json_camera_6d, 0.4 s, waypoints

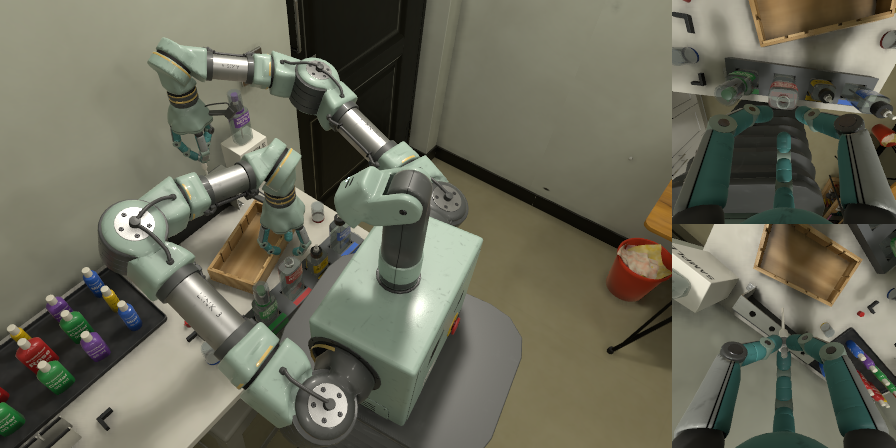R -310 -160 1141, 2 64 76, -46 68 -57, 7, tips 0 -11 146, 10 6 146, -11 6 146. L -106 45 1074, 1 64 77, 5 -77 64, 31, tips 0 23 146, 20 -12 146, -20 -12 146. Base. Camera 1958, -2 -64 -77
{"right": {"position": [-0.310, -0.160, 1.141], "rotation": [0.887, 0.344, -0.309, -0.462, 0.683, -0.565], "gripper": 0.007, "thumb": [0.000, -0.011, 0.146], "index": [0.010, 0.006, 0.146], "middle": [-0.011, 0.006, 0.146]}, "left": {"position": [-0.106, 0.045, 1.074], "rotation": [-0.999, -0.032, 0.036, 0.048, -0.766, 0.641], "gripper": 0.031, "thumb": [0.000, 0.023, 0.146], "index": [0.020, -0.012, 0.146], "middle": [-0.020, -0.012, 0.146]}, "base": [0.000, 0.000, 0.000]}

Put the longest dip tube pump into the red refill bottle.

{"right": {"position": [-0.311, -0.160, 1.141], "rotation": [0.887, 0.344, -0.309, -0.462, 0.683, -0.565], "gripper": 0.000, "thumb": [0.000, 0.001, 0.140], "index": [-0.005, -0.003, 0.137], "middle": [0.003, -0.003, 0.137]}, "left": {"position": [-0.106, 0.046, 1.074], "rotation": [-0.998, -0.034, 0.047, 0.057, -0.765, 0.642], "gripper": 0.030, "thumb": [0.000, 0.023, 0.146], "index": [0.020, -0.012, 0.146], "middle": [-0.020, -0.012, 0.146]}, "base": [0.000, 0.000, 0.088]}
